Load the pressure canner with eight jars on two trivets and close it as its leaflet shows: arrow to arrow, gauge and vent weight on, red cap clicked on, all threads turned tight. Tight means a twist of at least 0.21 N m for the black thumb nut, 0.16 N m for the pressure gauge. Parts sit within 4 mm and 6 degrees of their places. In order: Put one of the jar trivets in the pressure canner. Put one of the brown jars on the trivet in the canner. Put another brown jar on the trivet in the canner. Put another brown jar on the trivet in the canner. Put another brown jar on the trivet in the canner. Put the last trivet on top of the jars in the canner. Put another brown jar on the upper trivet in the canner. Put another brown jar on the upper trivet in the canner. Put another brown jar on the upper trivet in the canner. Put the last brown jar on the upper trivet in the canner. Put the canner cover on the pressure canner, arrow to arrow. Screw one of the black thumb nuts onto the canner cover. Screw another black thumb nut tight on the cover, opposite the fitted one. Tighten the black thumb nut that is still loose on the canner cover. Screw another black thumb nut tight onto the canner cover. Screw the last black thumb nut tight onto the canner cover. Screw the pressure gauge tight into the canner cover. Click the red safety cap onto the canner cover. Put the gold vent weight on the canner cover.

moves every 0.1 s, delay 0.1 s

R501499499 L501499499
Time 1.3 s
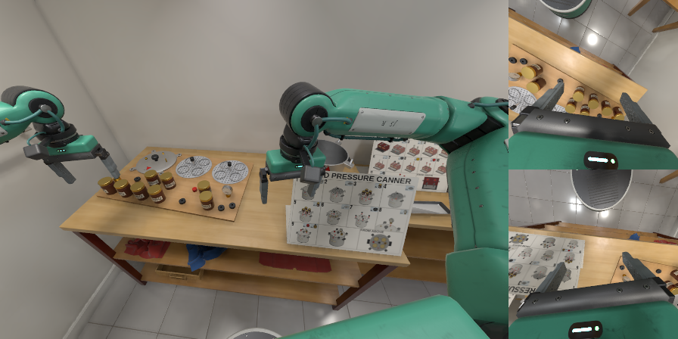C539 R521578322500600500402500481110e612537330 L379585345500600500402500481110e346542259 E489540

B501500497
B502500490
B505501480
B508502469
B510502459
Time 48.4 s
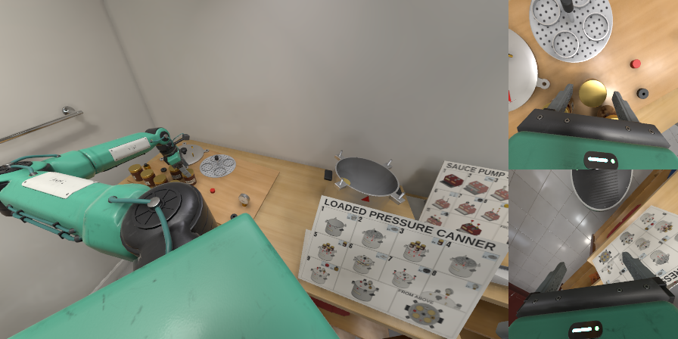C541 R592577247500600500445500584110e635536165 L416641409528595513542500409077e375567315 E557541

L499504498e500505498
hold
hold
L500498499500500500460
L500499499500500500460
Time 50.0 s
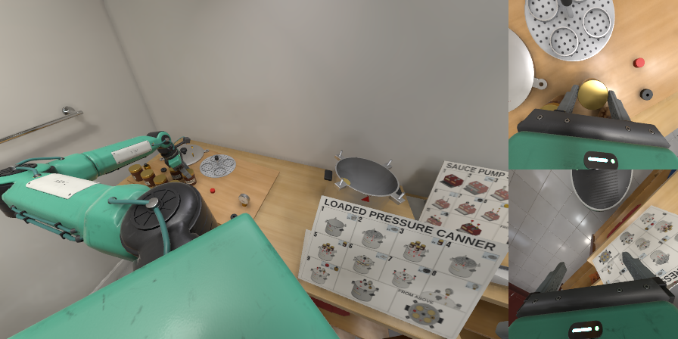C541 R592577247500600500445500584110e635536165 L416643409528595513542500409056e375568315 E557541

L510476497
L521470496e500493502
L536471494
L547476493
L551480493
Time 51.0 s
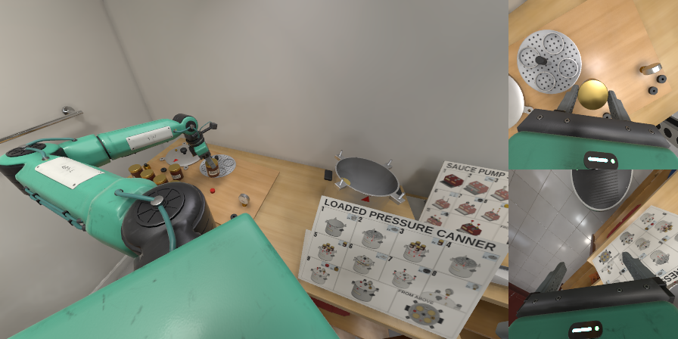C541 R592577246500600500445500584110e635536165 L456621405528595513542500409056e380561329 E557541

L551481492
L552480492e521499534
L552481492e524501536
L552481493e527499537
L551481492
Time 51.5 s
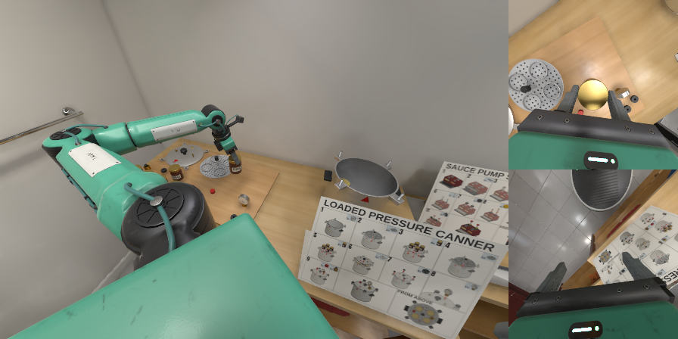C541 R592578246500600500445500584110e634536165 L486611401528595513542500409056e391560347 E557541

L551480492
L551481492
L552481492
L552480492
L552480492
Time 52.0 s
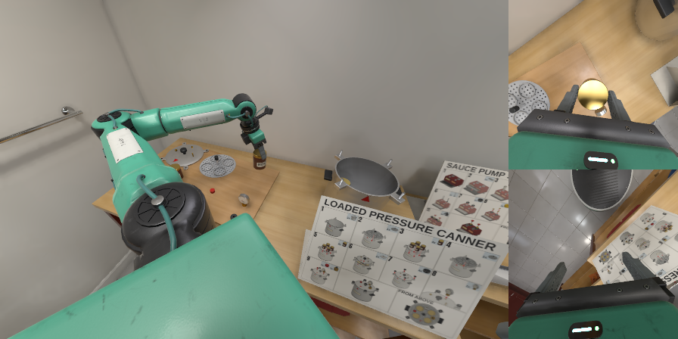C541 R592577246500600500445500584110e634536165 L511602398528595513542500409056e410558366 E557541

L552480493
L552481492
L552481492e551492523
L552480492e551489521
L552481492
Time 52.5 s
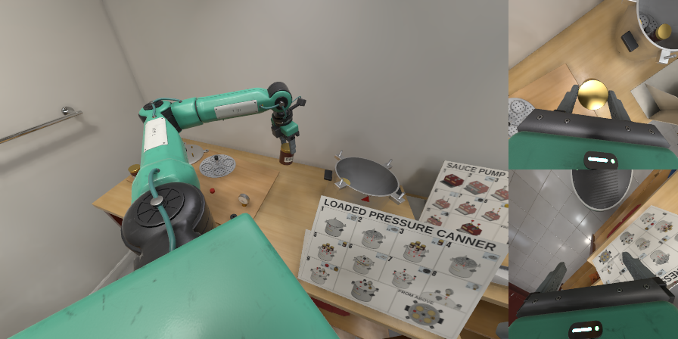C541 R592577246500600500445500584110e634536165 L542592395528595513542500409056e435554380 E557541

L552484492
L553485492
L553487492
L554489492
L554492492
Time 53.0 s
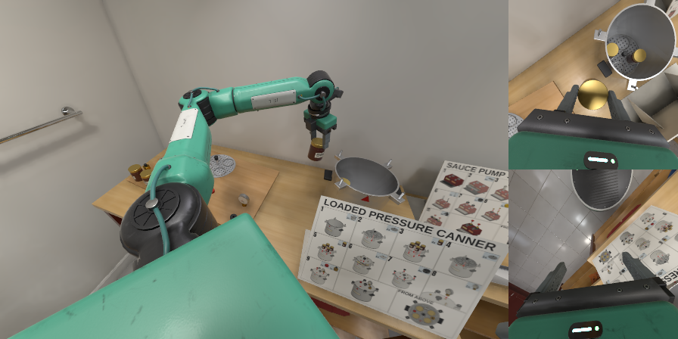C541 R592577246500600500445500584110e634536165 L567586392528595513542500409056e464550385 E557541

L554494492
L555496492
L555497492e556494492
L555499492e556493488
L554499493
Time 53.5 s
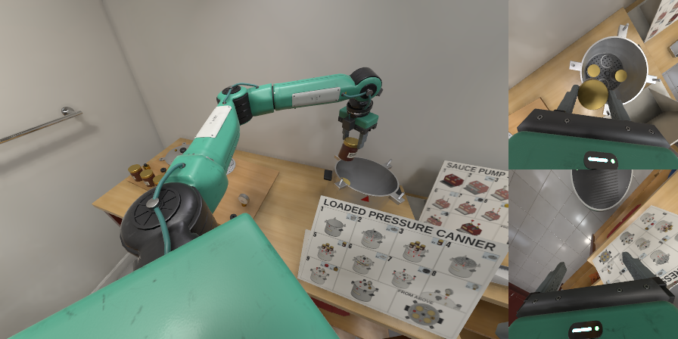C541 R592578246500600500445500584110e634536165 L597585389528595513542500409056e492547382 E557541

L554501493500500499500
L551508493
L544520494
L528535496
L512547499
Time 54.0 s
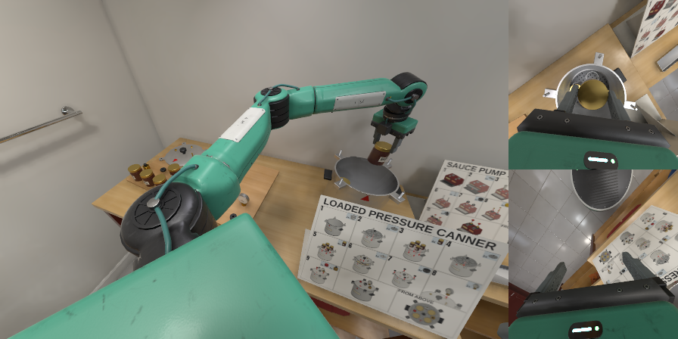C541 R591577246500600500445500584110e633536165 L623590386528595513542500409056e516549374 E557541

L501554501
L498555501
L498555500
L498553499
L498549499
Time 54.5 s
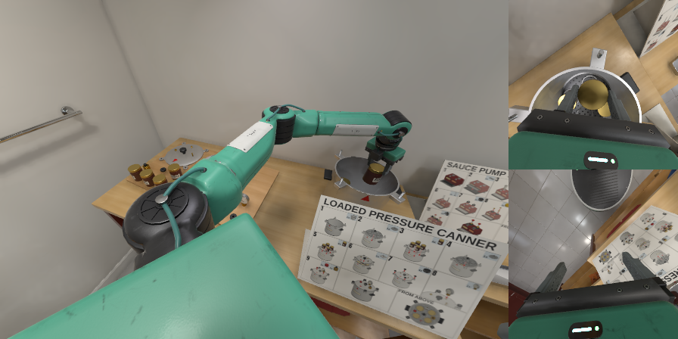C541 R591577246500600500445500584110e633536165 L625622386528595513542500409056e517563374 E557541

L498542499
L498529499
L499516499
L499506499
hold
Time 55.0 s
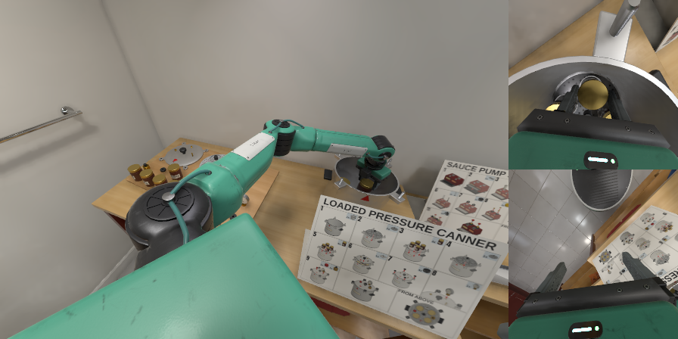C541 R591577246500600500445500584110e633536165 L625637386528595513542500409056e517570372 E557541

hold
hold
hold
L498498499
hold
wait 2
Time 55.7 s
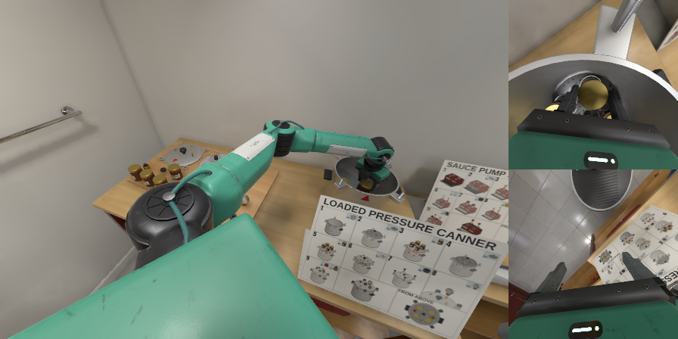C541 R591577246500600500445500584110e633536165 L625637386528595513542500409056e517570373 E557541

L499501499
L499504499500500501500
L498507500
L498508500
L498508500
L499506499499500500518
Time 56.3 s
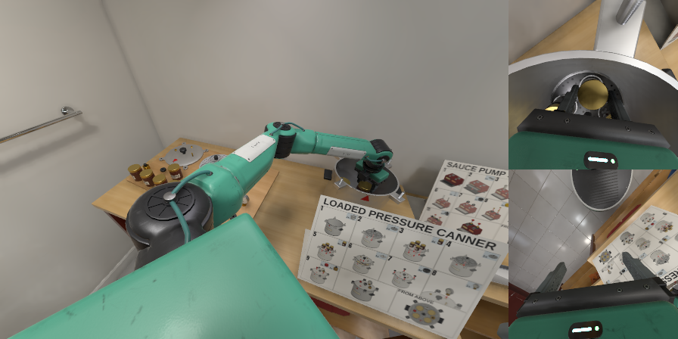C541 R591577246500600500445500584110e633536165 L625641386527595513542501409056e518572372 E557541

hold
hold
hold
hold
hold
L499493499
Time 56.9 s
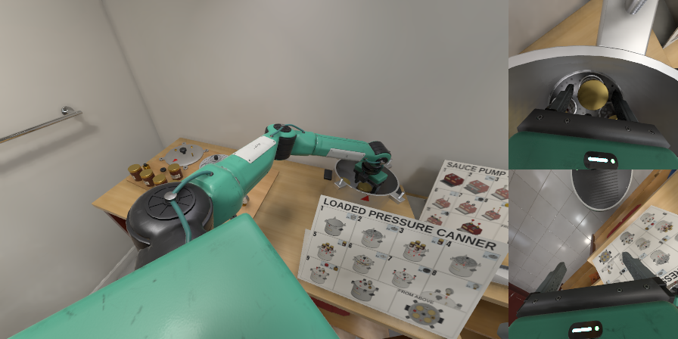C541 R591577246500600500445500584110e633536165 L625642386527595512542500409074e518573372 E557541

L499485499
L499470500
L499459500e501478502
L499449500e501474502
L498443499
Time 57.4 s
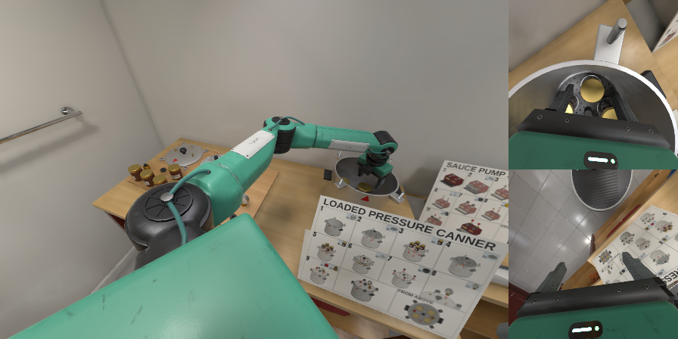C541 R591578246500600500445500584110e633536165 L625626386527595512542500409074e517565373 E557541

L494442500
L488444501500500501500
L473455503500500502500
L458468505499500502503
L447482508499500502500
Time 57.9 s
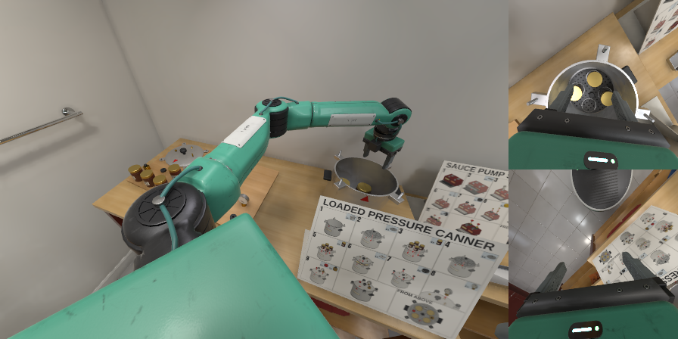C541 R591578246500600500445500584110e633536165 L611600388525596512542500409077e507553379 E557541

L441492509499500503500
L441498508498500504500
L441499508498500504500
L441500508498500504500
L440500508498500504500
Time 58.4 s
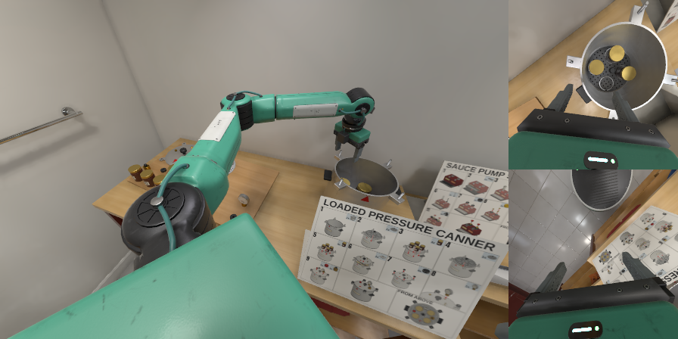C541 R592578246500600500445500584110e634536165 L581599392520598509542500409077e480553385 E557541

L440501507498500504500
L441502507e452501500
L441504508499500503500e452501497
L441505508498500504500e452501494
L441507507498500504500
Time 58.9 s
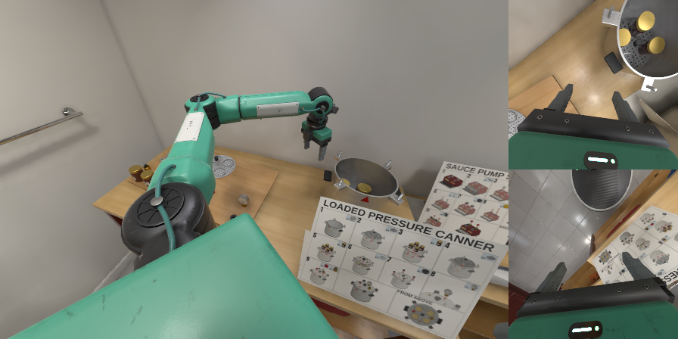C541 R592577246500600500445500584110e634536165 L553600396515599507542500409077e452554384 E557541

L443507507498500504500
L442508507498500504500
L443509507499500503500
L443510507499500503500
L443511507498500504500
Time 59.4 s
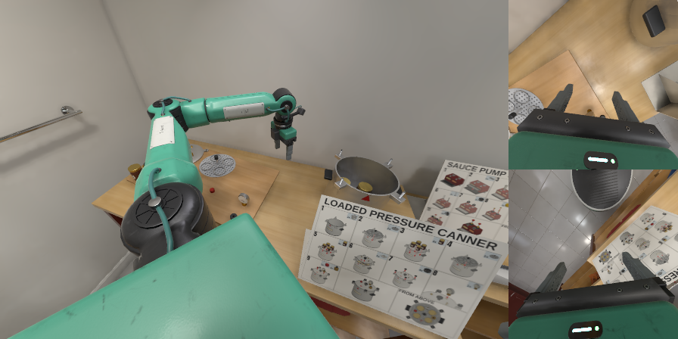C541 R592576246500600500445500584110e634536165 L523605400510599505542500409077e427556376 E557541

L443510507498500504500e461500480
L443510507499500504500
L443511507499500503500
L443511507499500503500
L443510508499500503500
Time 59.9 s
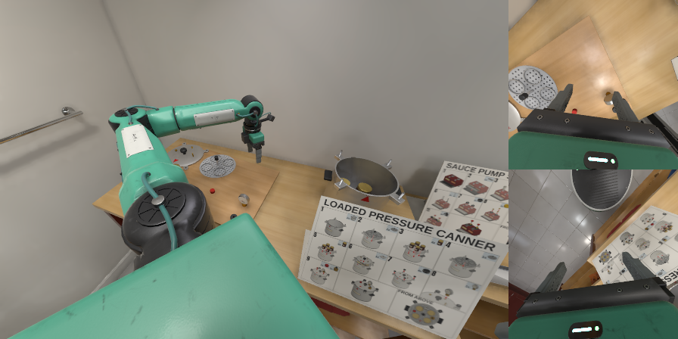C541 R592578246500600500445500584110e634536165 L492612405504600502542500409077e407558363 E557541

L444510507499500504500
L443510507498500504500e475501476
L444510507498500504500e477502477
L444510508499500503500e479500477
L443510508499500503500e480498478
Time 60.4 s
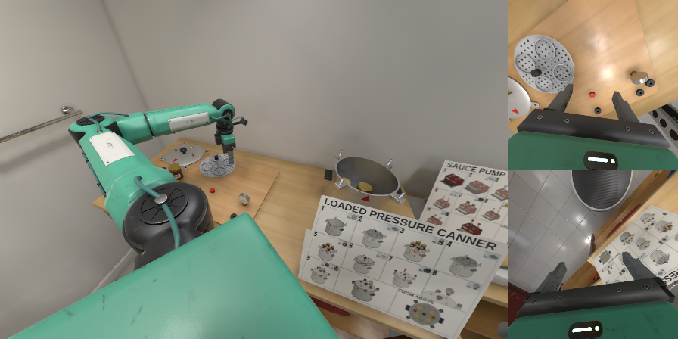C541 R592577246500600500445500584110e634536165 L463618409498600498542500409077e393557350 E557541

L443510507499500503500e483498479
L443510507499500504500e485499481
L443510507499500504500e487499482
L443510507499500503500e489499484
L443510507499500503500e491498486
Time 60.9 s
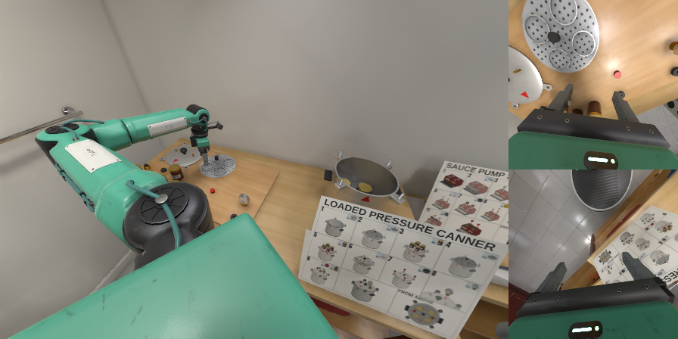C541 R592578246500600500445500584110e635536165 L429625413492600495542499409077e385558339 E557541

L444510508499500503500e493499489
L443510508499500504500e495497491
L444510507499500504500e496498493
L449509506500499503500e497500495
L456509505500500503500e499501499
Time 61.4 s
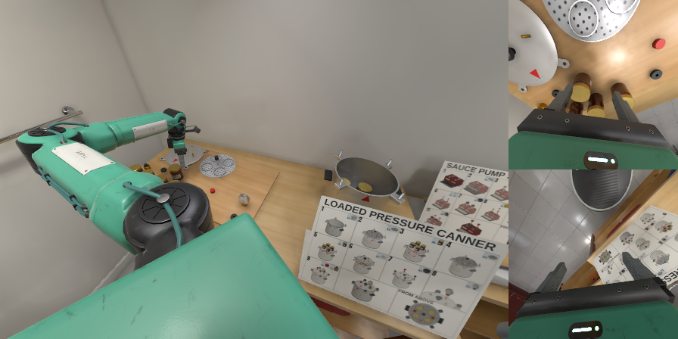C541 R592577246500600500445500584110e635536165 L403631417487599493542499409077e382557334 E557541

L470509503
L485509501500500501500
L495505500
L499501499500500501500
hold
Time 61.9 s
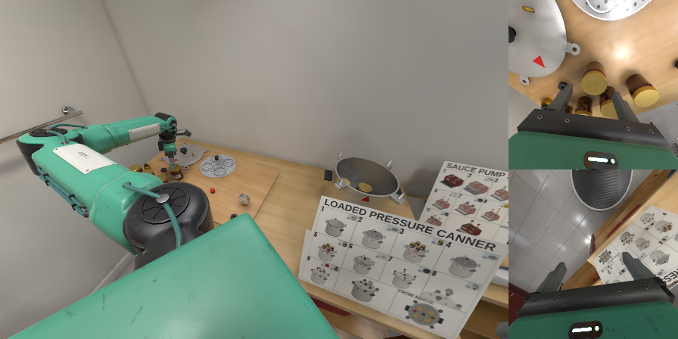C541 R592577246500600500445500584110e635536165 L395635418485599493542500409077e382557334 E557541

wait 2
L500499499
L501499499
L502500499
hold
L500499499
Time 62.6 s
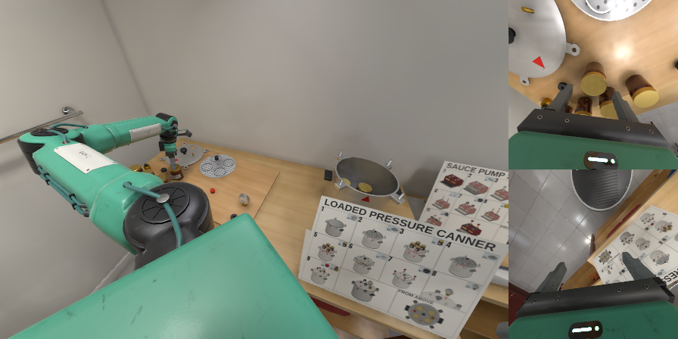C541 R592577246500600500445500584110e635536165 L395635418484598493542500409077e383557335 E557541

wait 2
L500502499
L499507499
L499512499
L499516498
L499514498
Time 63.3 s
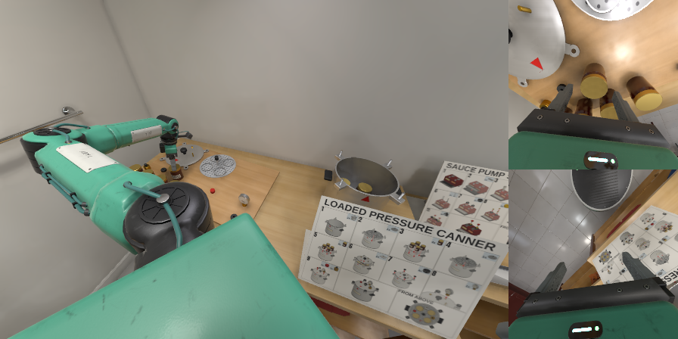C541 R592577246500600500445500584110e635536165 L395639418484598493542500409077e383557336 E557541

L498509498e501507501
L499504499e501505502
hold
hold
L500498499500500500460
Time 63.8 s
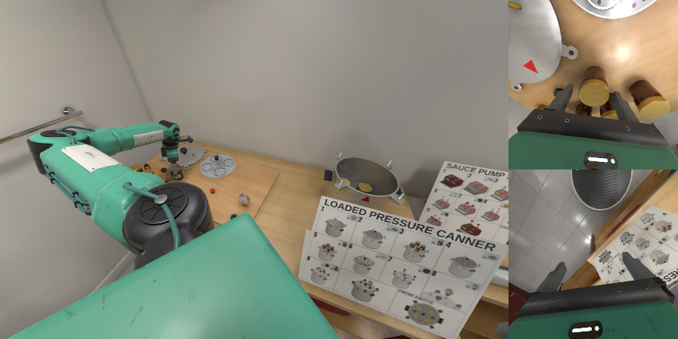C541 R592578246500600500445500584110e635536165 L395643418484598492542500409077e384559336 E557541

L500498499500500500460
L500499499500500500460
L500499499500500500490
L500499498500500500490
L500499498500500500490
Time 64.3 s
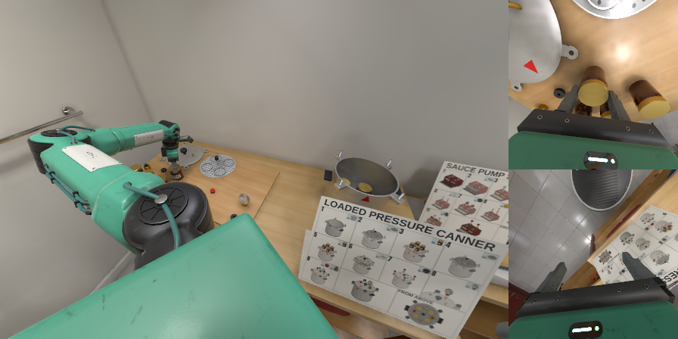C541 R592578246500600500445500584110e635536165 L395643418484598492542500409056e384559336 E557541

hold
L499499499500500499500
hold
hold
hold
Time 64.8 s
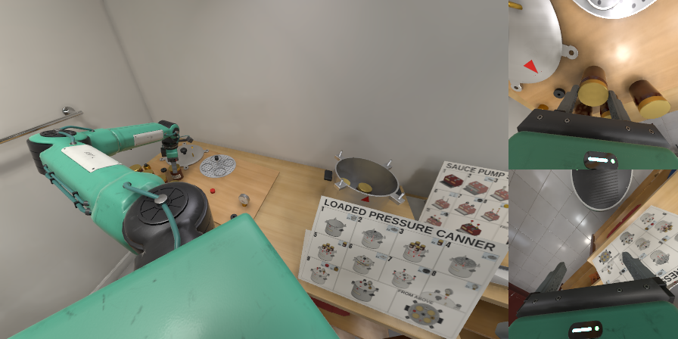C541 R592578246500600500445500584110e635536165 L394643418484599493542500409056e383559336 E557541

L501493498
L503486498
L514479495
L527474492
L540475489e500498500
L548479487e503500505
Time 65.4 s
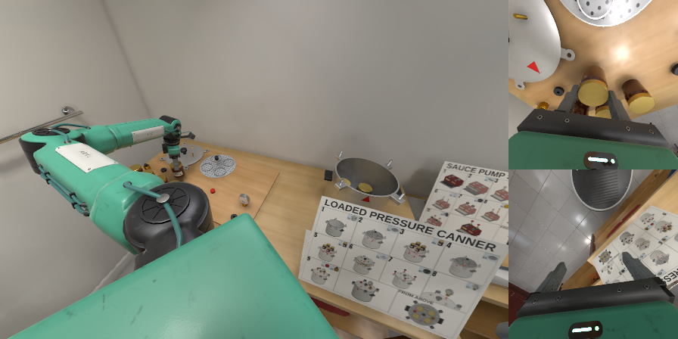C541 R592578246500600500445500584110e635537165 L403634416484599493542500409056e383557335 E557541

L552482487e505498508
L553482486e507500512
L553482486
L553482486500500500500
L553482486
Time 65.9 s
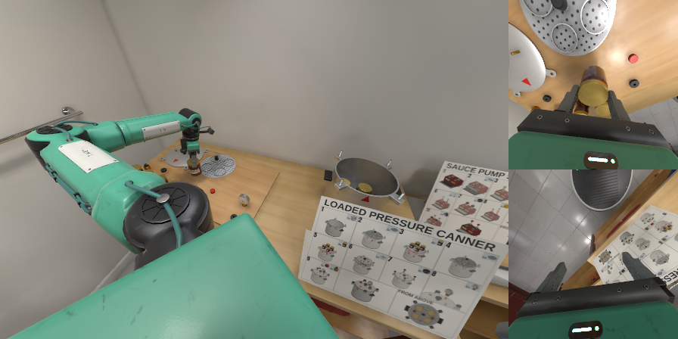C541 R592578246500600500445500584110e635537165 L430626410484599493542500409056e386556340 E557541

L552482486e515502521
L552482486e517505523
L552481486e520504525
L553481487e523502527
L553482486e526503528
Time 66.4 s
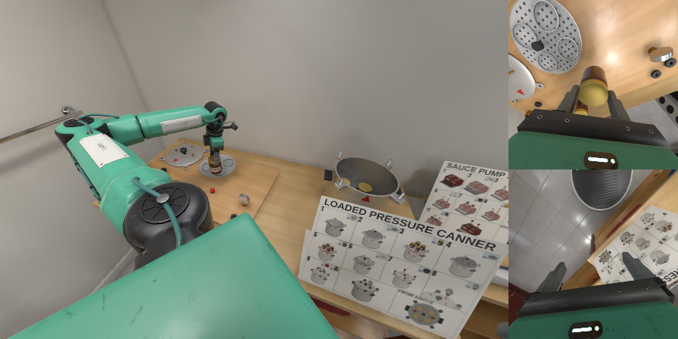C541 R592578246500600500445500584110e635536165 L458617404484598493542500409056e395557352 E557541

L552482486
L552481486
L552482486
L552482486
L552482486
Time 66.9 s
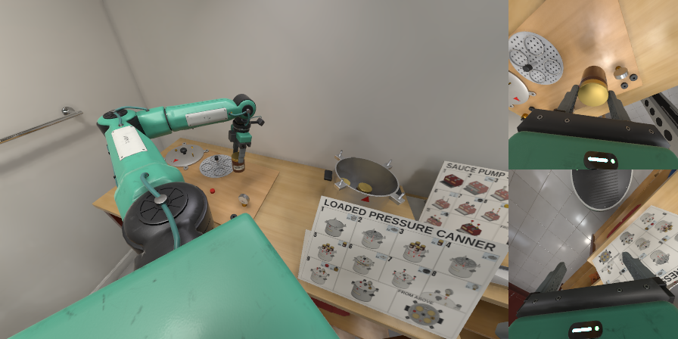C541 R592578246500600500445500584110e634536165 L486608397484598493542500409056e411557367 E557541

L552481486
L552482487
L552482486
L553482486
L552481486
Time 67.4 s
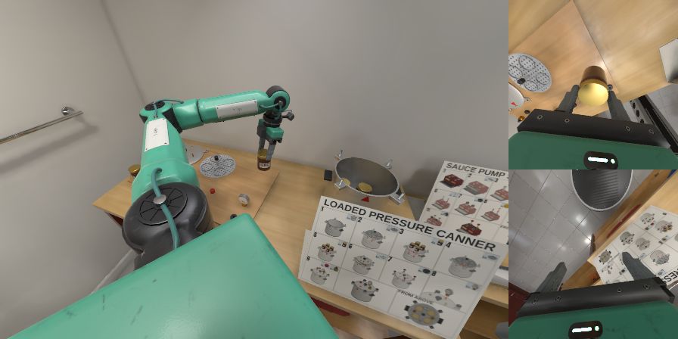C541 R592578246500600500445500584110e634536165 L514599391484598493542500409056e435556380 E557541

Re500501502 L552481486e552492515
L552481486e554491512
L552482486e555492509
L552483486e554489505
L553484486e554483502
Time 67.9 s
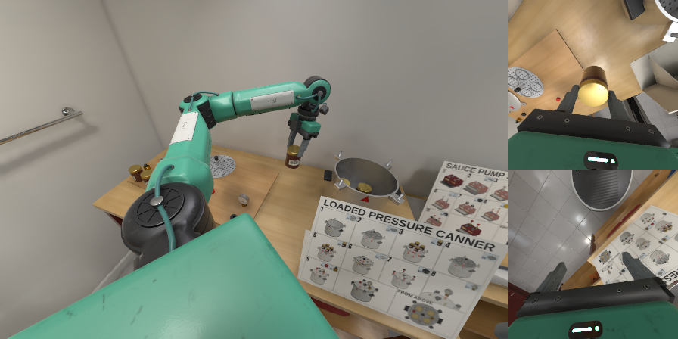C541 R592578246500600500445500584110e634536165 L545589384484598493542500409056e463552385 E557541

L553485486500500500500e554478498
L554489485e555475494
L553493486
L554495486
L554500486
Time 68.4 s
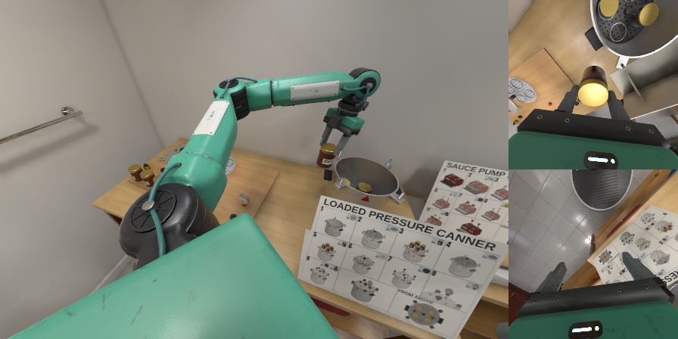C541 R592577246500600500445500584110e634536165 L571584378484598493542500409056e491543382 E557541

L552508487
L547517488
L533533491
L516546495
L504555499
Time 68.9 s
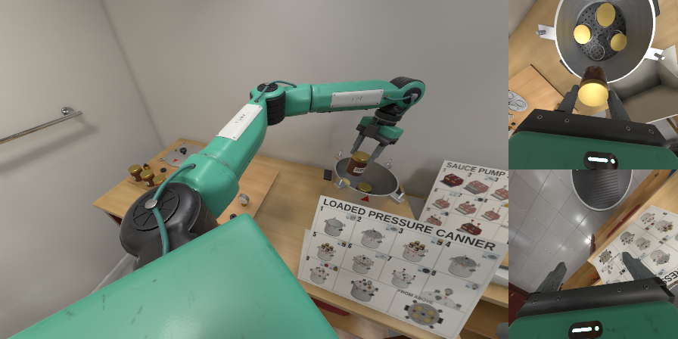C541 R591577246500600500445500584110e633536165 L594595373484598493542501409056e510548377 E557541

L499556500
L498556500e501525500
L498555499e503523499
L499550499
L499543499
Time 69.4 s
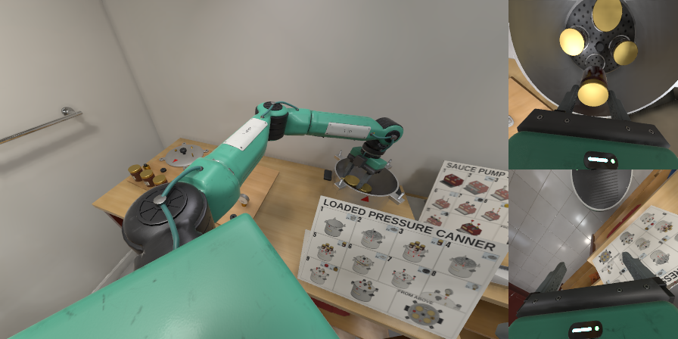C541 R591576246500600500445500584110e633536165 L595624373484598493542500409056e512560376 E557541

L499529500
L498518499
L499507499
hold
hold
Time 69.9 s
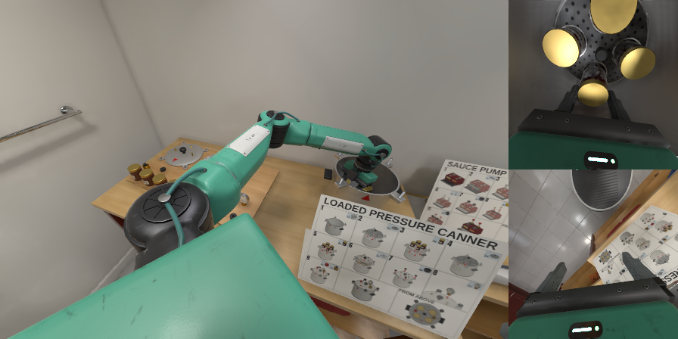C541 R591576246500600500445500584110e633535165 L595636373484598493542500409056e512564376 E557541

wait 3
L498497499
hold
hold
L499498499
hold
L499499499
L499502498500500499500
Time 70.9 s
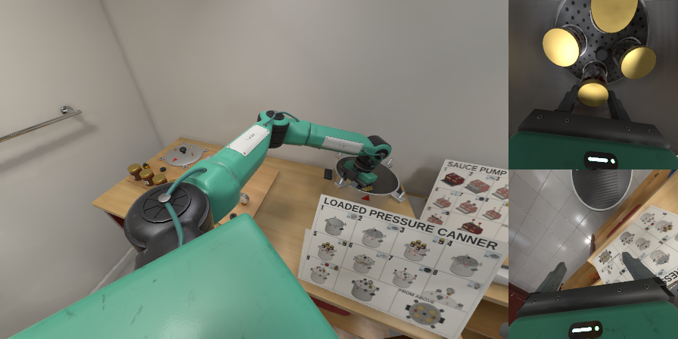C541 R591576246500600500445500584110e633535165 L595635373484598493542500409056e512564376 E557541

L499505498
L500508498
L500509499
L499508499
L499507499500500499518
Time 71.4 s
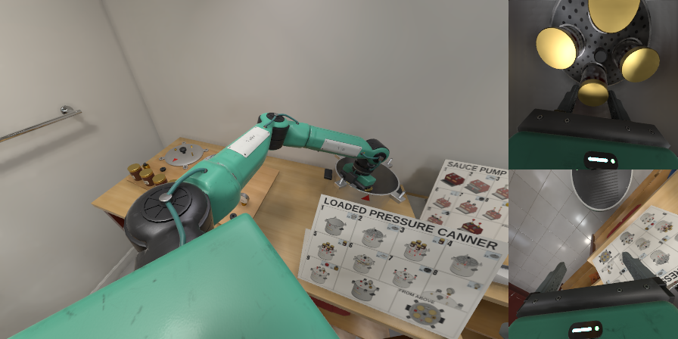C541 R591576246500600500445500584110e633535165 L595640372485599493542500409056e512566376 E557541

hold
L499501499
hold
hold
hold
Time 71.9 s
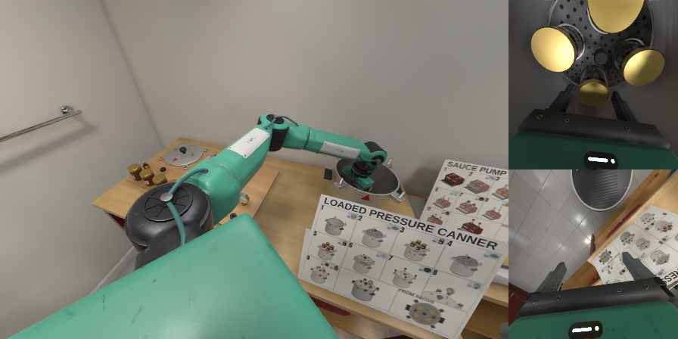C541 R591576246500600500445500584110e633535165 L595642372486599493542500409074e512567376 E557541

L499493499
L499485499
L499472500
L499462500e500482501
L499452500e500476501
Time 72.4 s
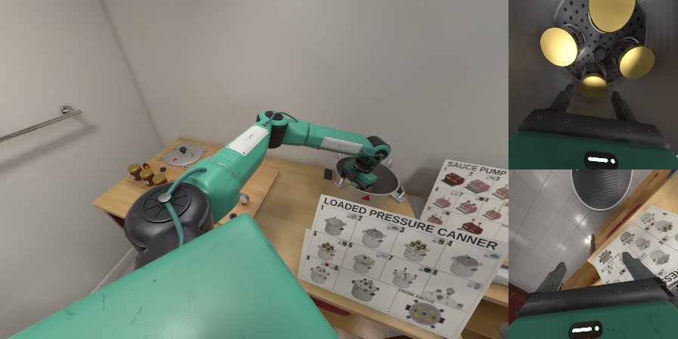C541 R591577246500600500445500584110e633536165 L595630372486599493542500409074e511563377 E557541

L498447500
L496445501
L493445503
L481452508
L468462514501500500474
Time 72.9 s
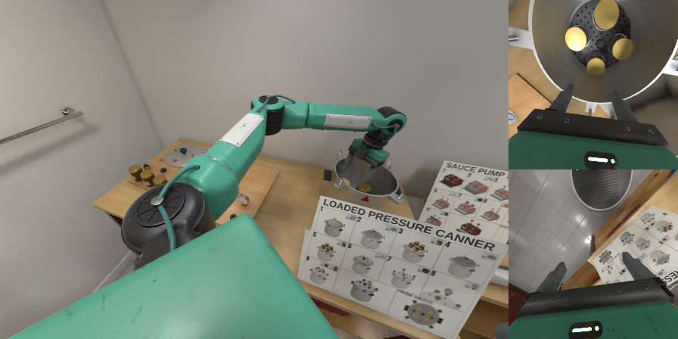C541 R591578246500600500445500584110e633536165 L591606374486599493542500409074e506551379 E557541

L457477519501501500500
L452489522500501499500
L450496524500501499500
L449499524
L450501523501501499500e453502506
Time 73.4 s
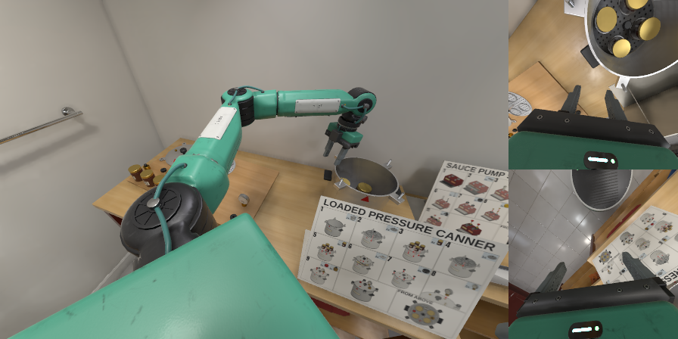C541 R592578246500600500445500584110e634536165 L565600387488599494541500409048e481550385 E557541

L451503522e452502503
L450505522500501499500e454505501
L450508523500501499500e453506498
L451510523501501498500
L452512522
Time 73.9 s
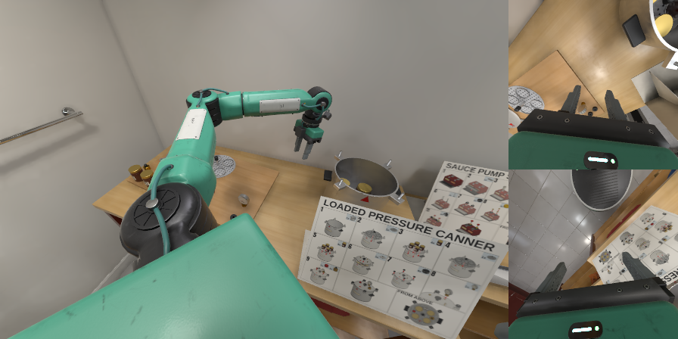C541 R592577246500600500445500584110e634536165 L538604399491600496539500408048e454551384 E557541

L452512521501501499500
L452514521
L453514522501500499500
L453514522501501499500
L452513521501501499500
